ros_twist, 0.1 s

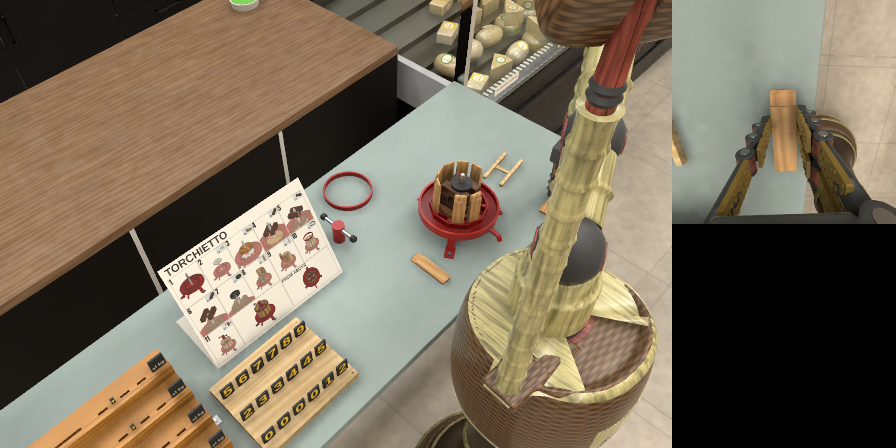R 335 -524 25, 0 0 -100, -99 -15 0, 31. Base. Camera -272 726 1415, 52 -38 -76, -64 -77 -5

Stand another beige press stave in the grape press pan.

twist: {linear: {x: 0.003, y: 0.018, z: 0.134}, angular: {x: -0.05, y: 0.00, z: -0.04}}
gripper: {position: 0.021}
cmd_vel: {linear: {x: 0.000, y: 0.000}, angular: {z: 0.00}}
